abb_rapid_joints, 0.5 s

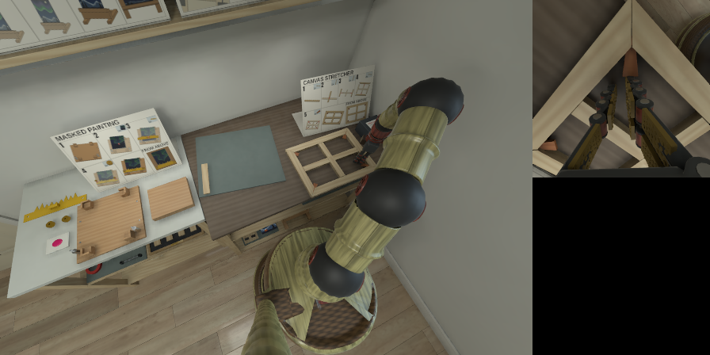R joints 43 36 29 78 1 37 -99, 499 -436 22, 0 1 -100, -82 57 0, 13. Torso joints 259. Base. Camera 42 171 912, 46 -10 -88, -22 -98 0
MoveAbsJ [43.2,36.1,29.1,77.6,0.7,37.1,-98.6], vmax, fine, tool0;
g_MoveTo 12.8;
Set_torso [259.3];
Set_base [0.0,0.0,0.0];

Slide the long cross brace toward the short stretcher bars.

MoveAbsJ [44.1,35.9,29.1,77.6,0.6,37.2,-99.6], vmax, fine, tool0;
